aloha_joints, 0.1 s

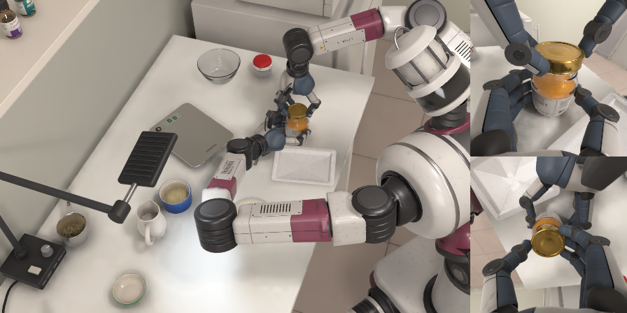R joints 146 -7 68 66 123 79 -145, 649 104 109, 0 0 -100, 86 51 -1, 52, tips 0 -36 144, 23 25 146, 0 34 146, -23 26 147. L joints 113 60 76 104 -8 -29 -12, 653 113 41, 22 -94 -28, -97 -23 0, 61, tips 0 47 145, 23 -31 147, 0 -31 147, -23 -32 147. Torso joints 44. Camera -317 821 1379, 56 -29 -77, -53 -84 -7
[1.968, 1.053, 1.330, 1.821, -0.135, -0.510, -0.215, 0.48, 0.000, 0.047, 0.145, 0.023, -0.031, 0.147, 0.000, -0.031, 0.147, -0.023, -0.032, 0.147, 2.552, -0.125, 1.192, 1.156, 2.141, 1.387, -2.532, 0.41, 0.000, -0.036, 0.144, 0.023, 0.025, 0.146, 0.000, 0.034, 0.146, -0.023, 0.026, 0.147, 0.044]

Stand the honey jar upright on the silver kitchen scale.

[1.968, 1.053, 1.330, 1.821, -0.136, -0.509, -0.214, 0.37, 0.000, 0.008, 0.136, 0.023, -0.011, 0.141, 0.000, -0.011, 0.141, -0.023, -0.011, 0.141, 2.537, -0.121, 1.209, 1.158, 2.117, 1.395, -2.650, 0.30, 0.000, -0.002, 0.132, 0.023, 0.006, 0.140, 0.000, 0.014, 0.142, -0.023, 0.005, 0.140, 0.044]
